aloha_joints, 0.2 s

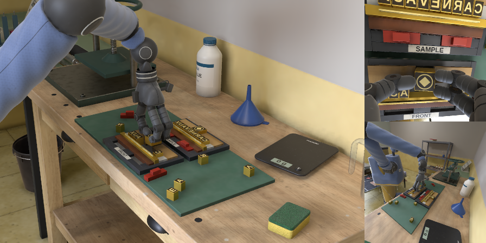R joints -6 136 4 118 -70 34 -112, 544 -574 925, -6 -12 -99, -50 -86 14, 30, tips 0 -28 158, 15 25 160, -15 25 160. Torso joints 400. Base. Camera -680 -1281 1626, 81 41 -42, 45 -89 1
[-0.106, 2.374, 0.077, 2.061, -1.223, 0.589, -1.963, 0.20, 0.000, -0.028, 0.158, 0.015, 0.025, 0.160, -0.015, 0.025, 0.160, 0.400, 0.000, 0.000, 0.000]

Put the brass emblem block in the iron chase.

[-0.099, 2.360, 0.076, 2.060, -1.218, 0.592, -1.958, 0.10, 0.000, -0.017, 0.154, 0.015, 0.016, 0.157, -0.015, 0.017, 0.156, 0.400, 0.000, 0.000, 0.000]
